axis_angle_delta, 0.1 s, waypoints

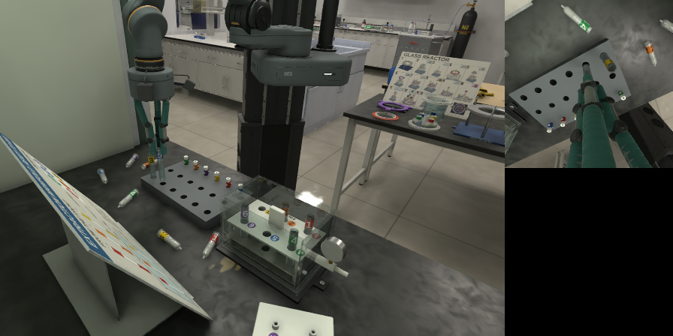R 313 -399 139, 0 0 -100, -59 -81 0, 15. Camera 1062 -300 485, -86 17 -48, 17 98 5

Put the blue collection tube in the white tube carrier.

position: 0.2 0.2 6.9; rotation: 0.47 0.60 0.65 0.1; gripper: 1.2
